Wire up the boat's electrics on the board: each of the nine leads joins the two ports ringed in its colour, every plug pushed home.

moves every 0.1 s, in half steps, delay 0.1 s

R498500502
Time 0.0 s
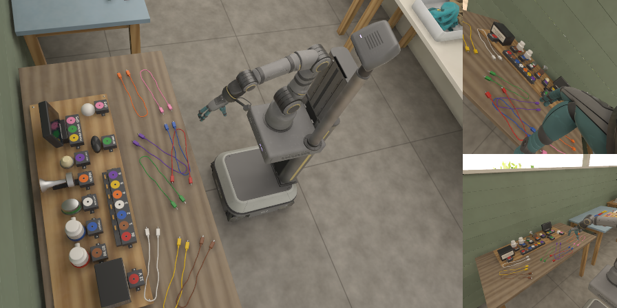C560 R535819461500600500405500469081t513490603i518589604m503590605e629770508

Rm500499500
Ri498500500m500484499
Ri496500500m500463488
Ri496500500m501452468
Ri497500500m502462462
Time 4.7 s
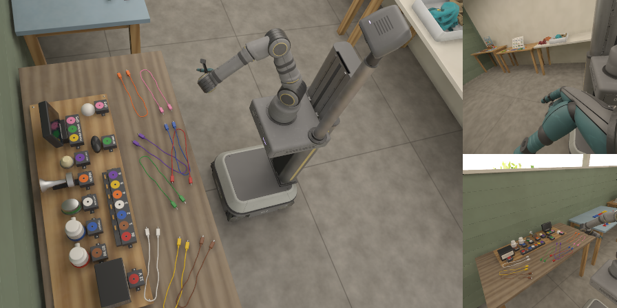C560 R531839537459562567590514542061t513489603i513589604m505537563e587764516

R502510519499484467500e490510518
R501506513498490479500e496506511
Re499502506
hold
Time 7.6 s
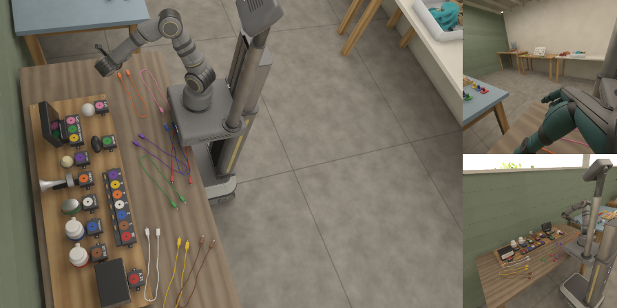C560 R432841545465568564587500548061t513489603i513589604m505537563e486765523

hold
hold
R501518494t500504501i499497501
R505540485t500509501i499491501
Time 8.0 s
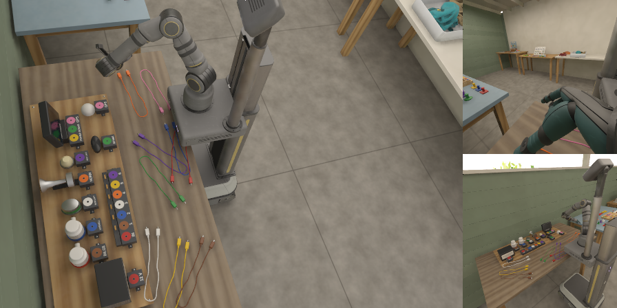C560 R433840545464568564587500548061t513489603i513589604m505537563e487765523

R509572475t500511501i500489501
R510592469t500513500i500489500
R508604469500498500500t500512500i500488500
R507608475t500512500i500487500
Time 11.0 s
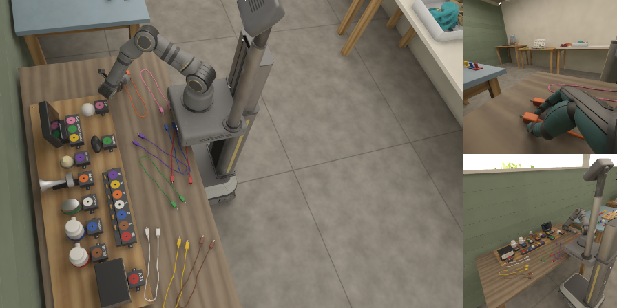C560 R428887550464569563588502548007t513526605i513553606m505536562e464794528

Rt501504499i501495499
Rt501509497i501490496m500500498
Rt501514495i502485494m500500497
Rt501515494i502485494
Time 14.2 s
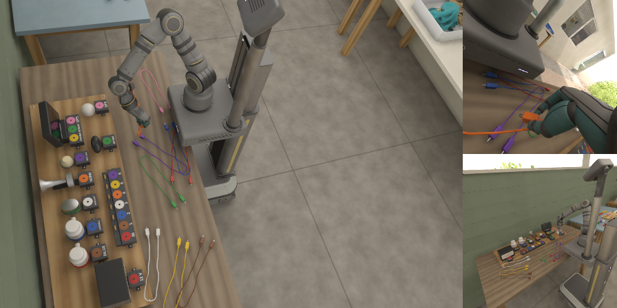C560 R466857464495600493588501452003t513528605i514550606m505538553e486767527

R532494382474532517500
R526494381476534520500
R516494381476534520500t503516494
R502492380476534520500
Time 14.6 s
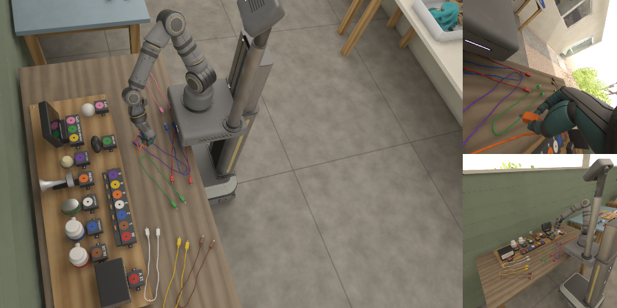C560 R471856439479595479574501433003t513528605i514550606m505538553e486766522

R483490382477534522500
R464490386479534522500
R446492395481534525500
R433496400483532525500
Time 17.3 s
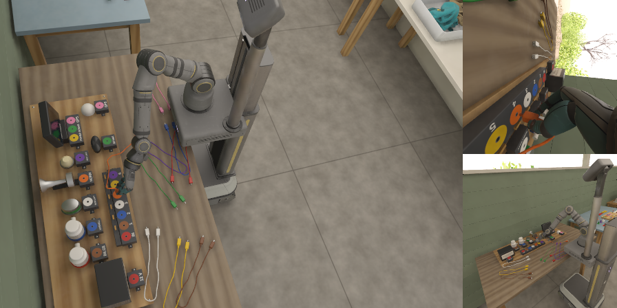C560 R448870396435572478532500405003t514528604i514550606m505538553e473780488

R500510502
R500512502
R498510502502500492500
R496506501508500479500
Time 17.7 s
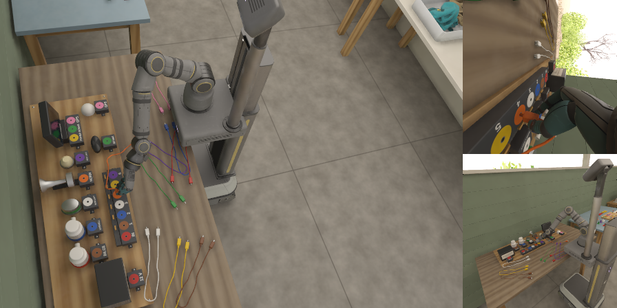C560 R448872396435573478532500405003t513529604i514550606m505538553e471782488

R494504501513500466500
R496504501514500460500t504514496i502483494
R496504501515500458500
R496506501515500458500
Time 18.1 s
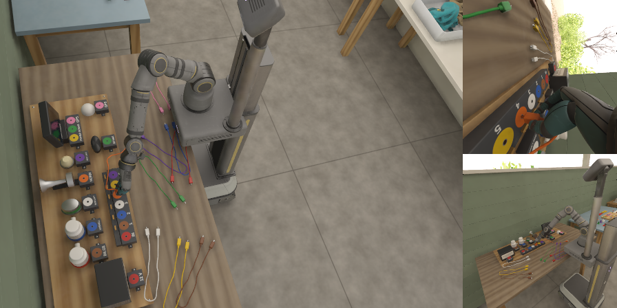C560 R448872396451585484532500405003t513529604i514551606m505538553e474780486

R494502499513500458500
R494502501513500458500
R494502501511500466500t500516495
R498502502508500479500
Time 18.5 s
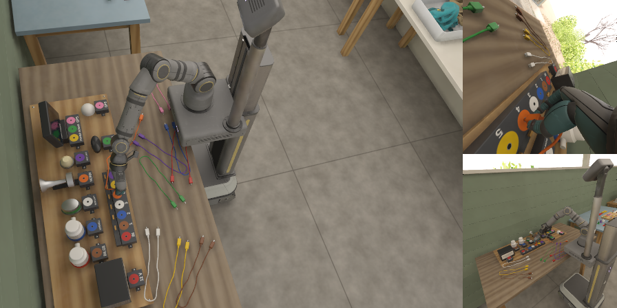C560 R448873396474596491532500405003t514528605i514550606m505538553e477780481

hold
hold
hold
hold
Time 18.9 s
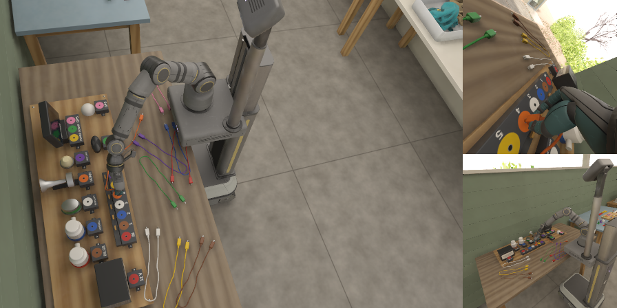C560 R448873396480598493532500405003t512528605i514550606m505538553e477781479

R501506504t503523490i503476489
R503510505t504528487i504471485
R503516505498500500500
R503522507496500497500t505528487
R503526507495500497500
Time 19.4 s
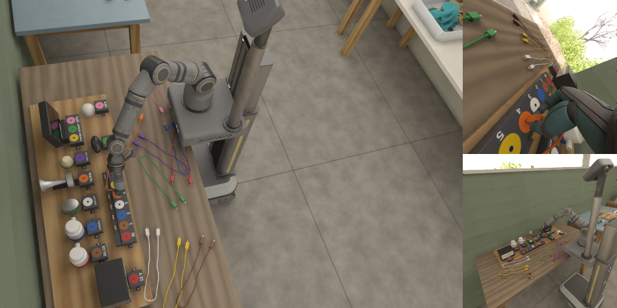C560 R448873396479598492532499405002t510529604i514550606m505538553e477781479

R503530507495498497500
R501524504
R501512506500500498500
R499500504504500499500
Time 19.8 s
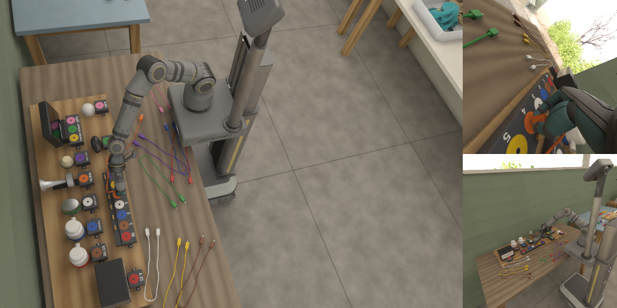C560 R449876396481597489532496405000t504531603i514549606m506538552e473783482

R496492501508500502500i505471485
R496492501
hold
hold
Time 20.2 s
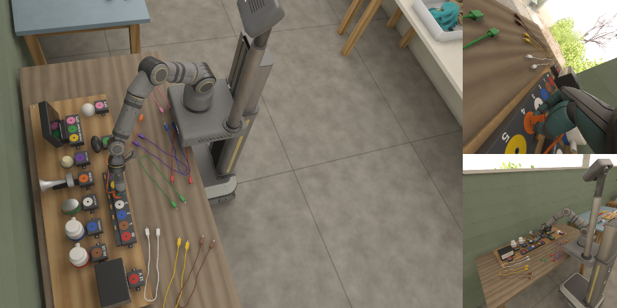C560 R449876396480598492532499405000t504530603i514549606m506538552e475783480

R496500507491500496500t511529487i505469484
R498504512481500494500t512529486i506469483
R498508512483502494500t512530485i506468482
R500510510491502496500
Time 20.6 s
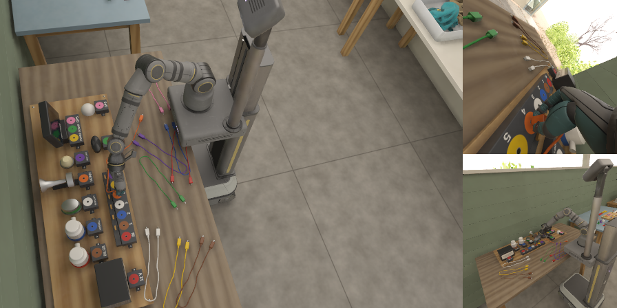C560 R449876397483597485532491406000t504531603i514549606m506538552e472784483

R502510509496500497500
R502510509495500497500
R498512510493500496500e482516519
R494510509491500496500e481520521
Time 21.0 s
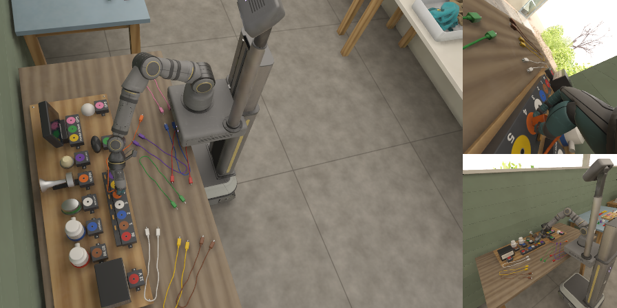C560 R449877397484597480532486406000t501531603i514548606m506538552e468786488

R493510505498500498500
R493508503508500502500
R496508499517500506500
R498506500519500506500
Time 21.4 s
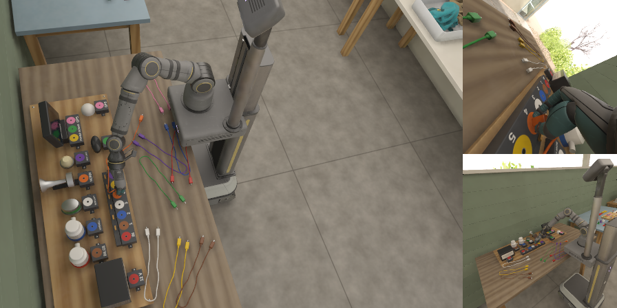C560 R449877397484597480532486406000t501531602i514547606m505538552e468787488

R501506504512502502500
R503506507500502500500
R498506508495500497500
R496506507495500497500
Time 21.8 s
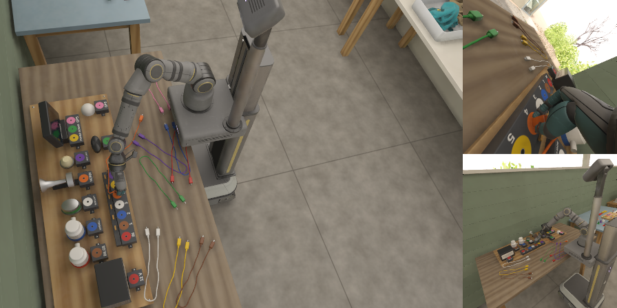C560 R449877397483597484532490406000t500531602i514547606m506538552e471785484

hold
hold
hold
R497502504t515527489i505473485m500500501
R500496502502500500500t514512496i502488494m500499504
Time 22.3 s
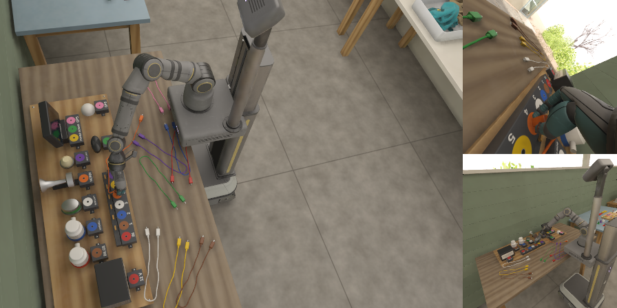C560 R449877397484597482532488406000t500531602i514546605m506538552e469786486

R500488502504500501500t513495501i499506499m500499507
R503474505508500502500t512489502i498513500
R508438510511494498500t513488502i498513500m500500506
R510404512514488493500i498510500m500500504
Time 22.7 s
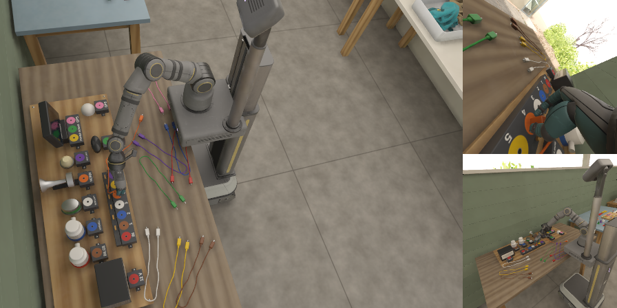C560 R450872397484598486533492406012t512523604i513557605m506537559e474781484

R508390512515478485500t501496500i499503500
R508390510518472481500t499500500m500500502
R506396509520468480500
R506406509522470480500
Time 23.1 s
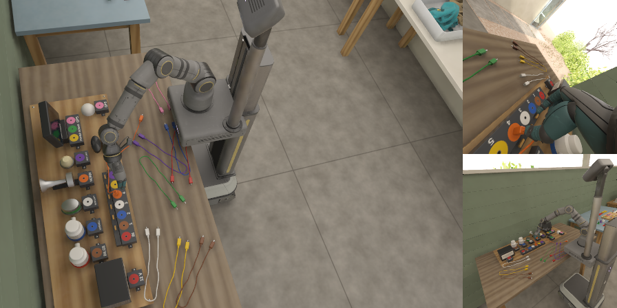C560 R452855399493600493545497411017t514519605i512560605m506537562e480776483

R504438509517480487500
hold
R501492504
hold
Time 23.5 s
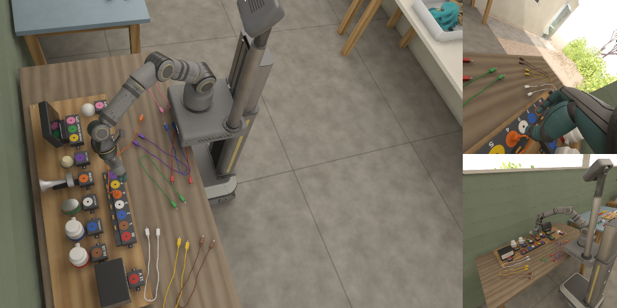C560 R453845400501600502555501416016t513519605i512560605m506537562e480777480

hold
B499500500
B490499501
R500500502 B476498503
B466497505
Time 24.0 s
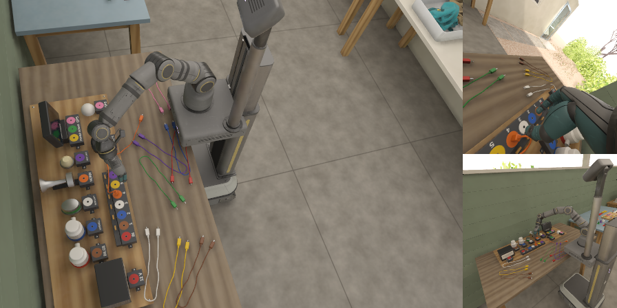C560 R453845401501600502555501416016t513519605i512560605m506537562e482776481

B467497505
B479498503
hold
R490504498500500498500
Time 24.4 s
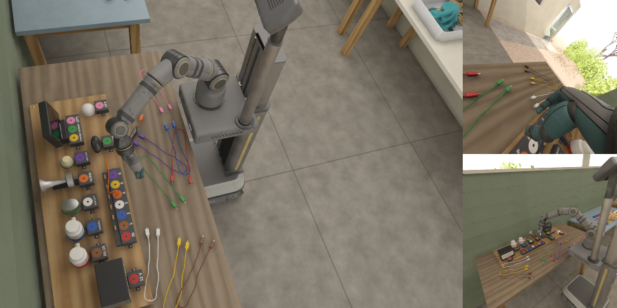C560 R468844405500600502556501417016t513519605i512560605m506537562e494777485

hold
hold
hold
R500498502
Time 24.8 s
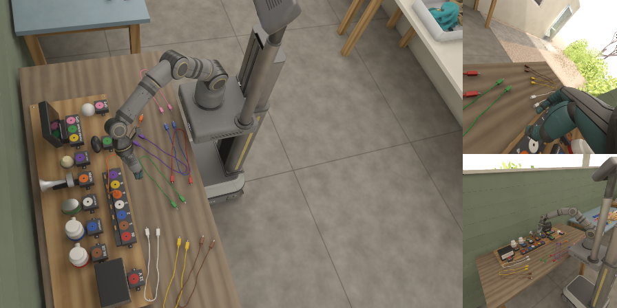C560 R467845405501600502556501417016t513519605i512560605m506537562e493777485

hold
hold
R495504521503494495500
R492512545506486489500
R485520577514476483500
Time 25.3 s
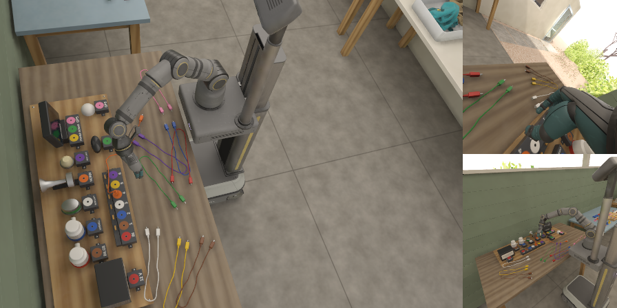C560 R467845407503600503558501418016t513519605i512560605m506537562e493777485

R483526597519470478500
R480530608522466476500
R480532612524464476500
R479532614526464477500
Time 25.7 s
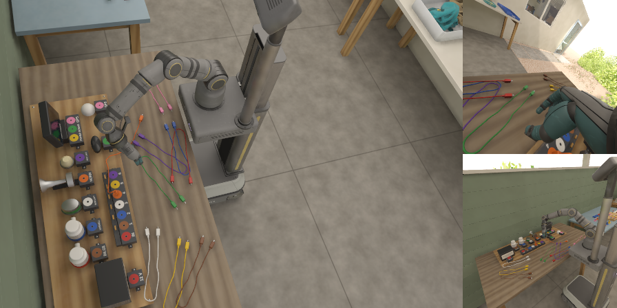C560 R464850425514598516572501431016t513519605i512560605m506537562e488781487

R481534615527464479500
R483534613529464480500
R483534613531464482500
R483534613532464484500
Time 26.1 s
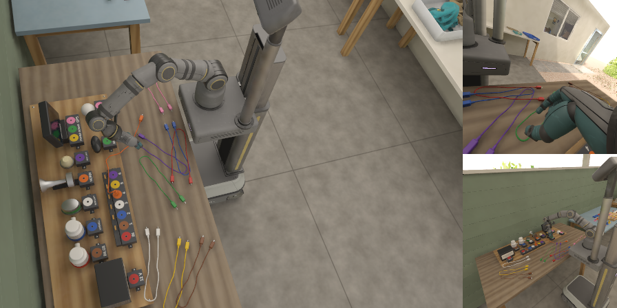C560 R461857449521590539588500452016t513519605i512560605m506537562e482789489

R484538611532462486500
R486544610534462487500
R490552604533464489500
R493562590532466493500
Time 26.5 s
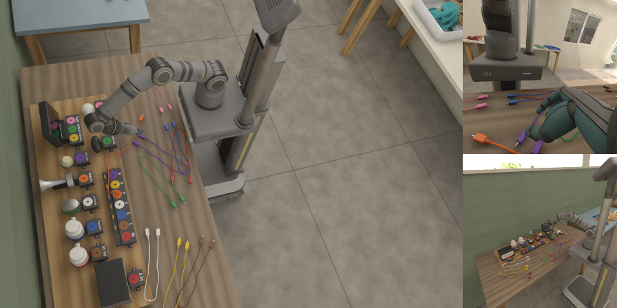C560 R458863467518579558596500470016t513519605i512560605m506537562e479793489

R496570573530468494500
R499566551519478496500
R501556531
R500534516
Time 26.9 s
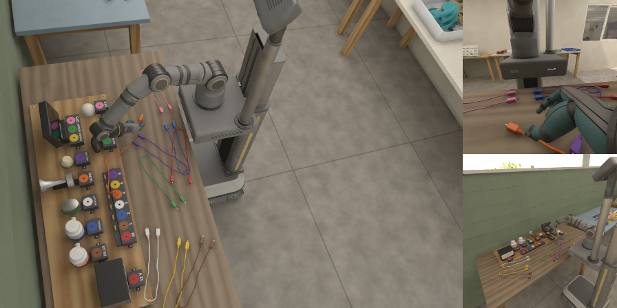C560 R457875480510569572599499487016t513519605i512560605m506537562e477800486

hold
hold
hold
R502510517502502502500
R505520532501506504500
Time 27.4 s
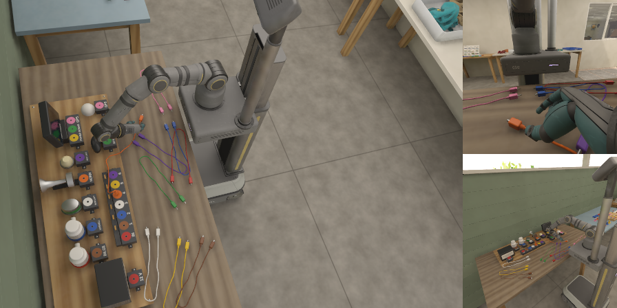C560 R457878481509568572599500487016t513519605i512560605m506537562e477802487

R506532546501508504500
R507538551501510504500
R506534540
R504524528
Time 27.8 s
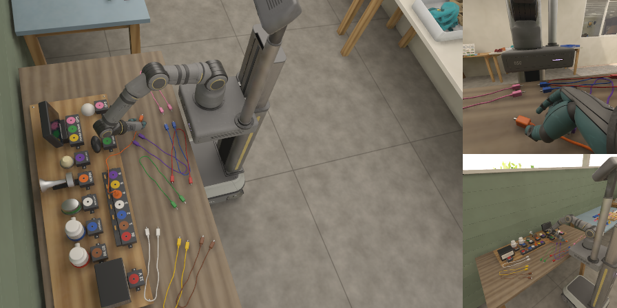C560 R459884488511568573599502483016t513519605i512560605m506537562e476802490

R501512513
hold
hold
R500500500
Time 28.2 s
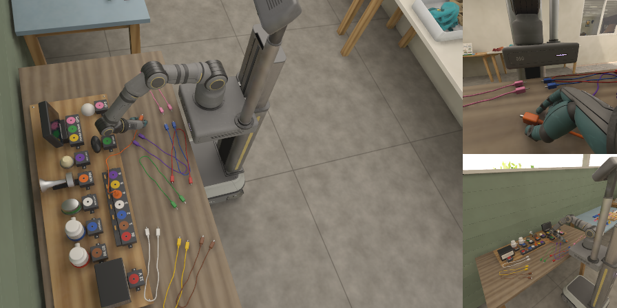C560 R459887492512568573598503482016t513519605i512560605m506537562e475803491

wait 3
Rt499506500i500495500
hold
Ri501494500
Rt500505500i501494500
Rt500505500i500494500
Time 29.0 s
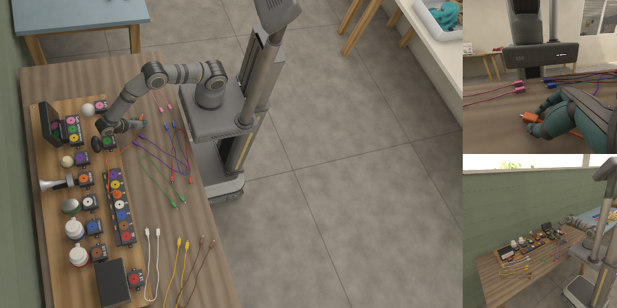C560 R459887492512568573598503482009t512524605i513555605m506537562e475803491

Rt500505500i500495500
Rt500501499i500498499
Rt501506498i501493498m500500499
Rt501512496i502488496m500500497
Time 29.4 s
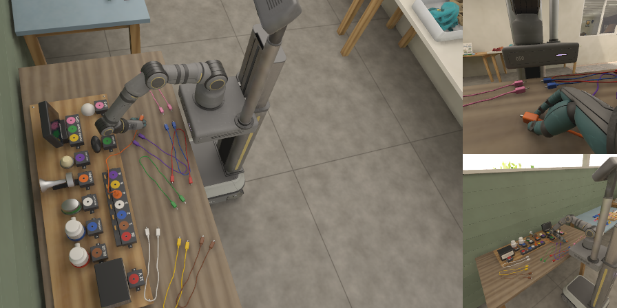C560 R459887492512568573598503482005t512527605i513552606m506537562e475803491

Rt502515495i503486495
R500490502i502487495m500500497
R500476502498502500500t501515495i502486495m500500497
R500448502491510502500
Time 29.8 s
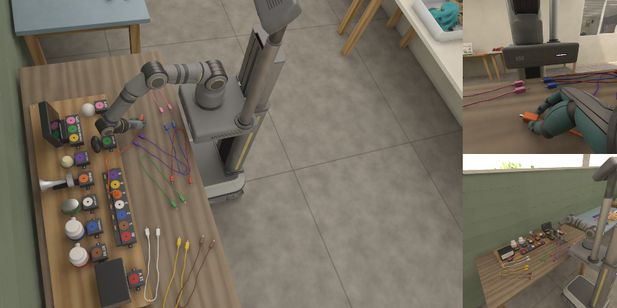C560 R459887492512568573598503482003t513528604i514550605m506537559e475803491

R498414502478522506500m500500497e521418537
R494388499467534509500
R490378492461540512500
R480384477460542514500t502515495m500500498
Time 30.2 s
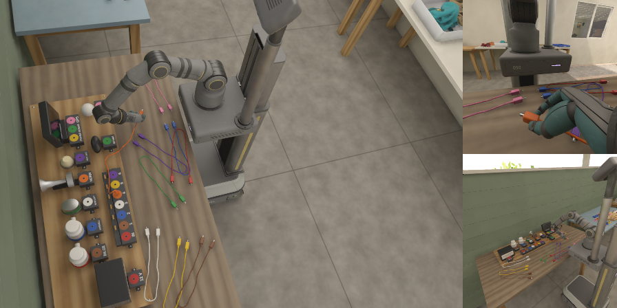C560 R459873491517576562595503470003t512528604i513550605m506537556e478790497

R470394459462542516500
R460410440463542519500
R455424427464542523500t503515495m500501498
R450438418466542525500
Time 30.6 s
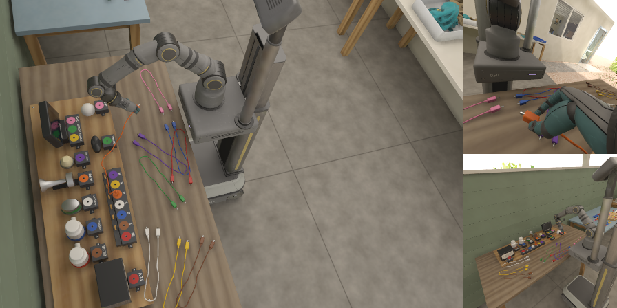C560 R454854483521591536583502445003t512528604i513550605m506537554e485777506

R448448411468542526500
R447458406471542529500
R445466404473542531500
R446472402474542535500
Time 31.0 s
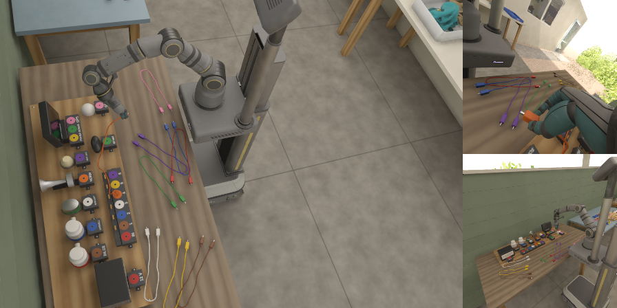C560 R444844466512599512566501424004t513528604i513550605m506538553e488773507

R446480400476540536500
R446488398477540538500
R445496396481542539500
R445504396485542542500
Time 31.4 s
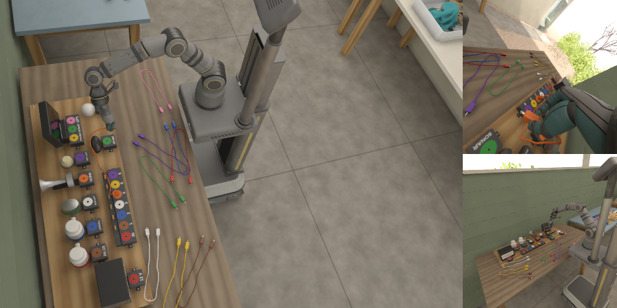C560 R434839447490599496544501410004t513528604i513550605m506538553e491771505

R445514396487542542500
R448526399489542543500
R450544401493542543500
R456564411496542544500
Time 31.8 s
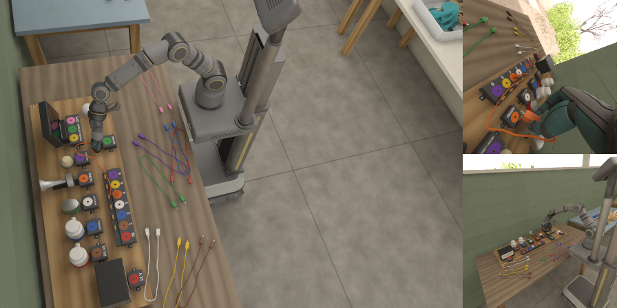C560 R421842426461592495514500401004t513528604i513550605m506538553e492772496

R464586422498540545500
R476598442501538541500
R485604458502532537500
R491592474504524528500
